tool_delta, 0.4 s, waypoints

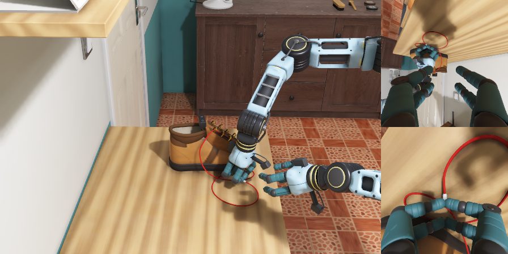R 143 868 1131, -13 99 11, -63 0 -78, 0, tips 19 -6 108, 19 7 108, -19 6 108, -19 -6 108. L 209 704 921, -57 50 65, -76 0 -65, 41, tips 19 28 131, 19 -28 131, -19 -29 131, -19 28 131. Base. Camera 875, 0 51 86, 100 0 0

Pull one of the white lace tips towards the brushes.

R490503466501485504501t500502499i500495498m500496498r500504498 L500500499500500500499i500500500m500500500r500500500 B500500500
